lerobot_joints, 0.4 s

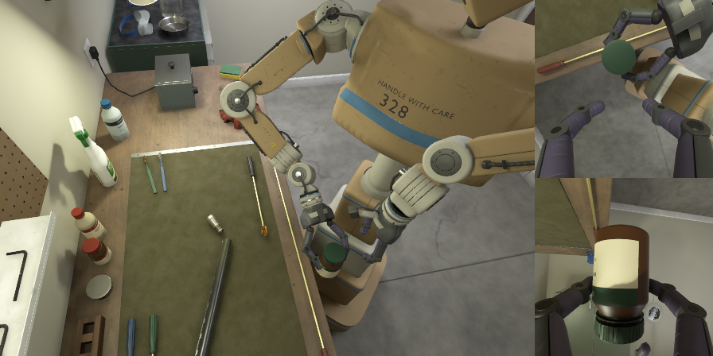R joints 58 32 -122 106 30 -23 -33, 381 -16 148, 53 75 -41, -82 58 0, 55, tips 0 -39 145, 0 32 146. L joints 124 -7 -128 101 -39 22 -131, 350 31 257, 3 -9 -100, -87 -49 1, 46, tips 0 31 146, 0 -31 147. Torso joints 720. Camera 744 -20 918, -51 -29 -81, -55 83 5
{"right_j1.pos": 58.3, "right_j2.pos": 32.2, "right_j3.pos": -121.7, "right_j4.pos": 106.1, "right_j5.pos": 30.2, "right_j6.pos": -23.5, "right_j7.pos": -32.9, "right_grip.pos": 43, "right_thumb_x.pos": 0.0, "right_thumb_y.pos": -39.4, "right_thumb_z.pos": 145.4, "right_index_x.pos": 0.0, "right_index_y.pos": 31.8, "right_index_z.pos": 145.8, "left_j1.pos": 123.9, "left_j2.pos": -7.0, "left_j3.pos": -127.5, "left_j4.pos": 101.4, "left_j5.pos": -38.8, "left_j6.pos": 21.9, "left_j7.pos": -131.3, "left_grip.pos": 36, "left_thumb_x.pos": 0.0, "left_thumb_y.pos": 31.2, "left_thumb_z.pos": 146.1, "left_index_x.pos": 0.0, "left_index_y.pos": -31.1, "left_index_z.pos": 147.0, "t1.pos": 719.6}

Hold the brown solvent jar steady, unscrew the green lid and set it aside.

{"right_j1.pos": 58.8, "right_j2.pos": 27.0, "right_j3.pos": -121.7, "right_j4.pos": 105.5, "right_j5.pos": 27.3, "right_j6.pos": -23.9, "right_j7.pos": -32.8, "right_grip.pos": 32, "right_thumb_x.pos": 0.0, "right_thumb_y.pos": -7.1, "right_thumb_z.pos": 136.8, "right_index_x.pos": 0.0, "right_index_y.pos": -12.9, "right_index_z.pos": 126.6, "left_j1.pos": 122.7, "left_j2.pos": -11.7, "left_j3.pos": -128.1, "left_j4.pos": 92.9, "left_j5.pos": -43.0, "left_j6.pos": 29.4, "left_j7.pos": -147.1, "left_grip.pos": 36, "left_thumb_x.pos": 0.0, "left_thumb_y.pos": 31.2, "left_thumb_z.pos": 146.2, "left_index_x.pos": 0.0, "left_index_y.pos": -31.9, "left_index_z.pos": 146.8, "t1.pos": 720.5}
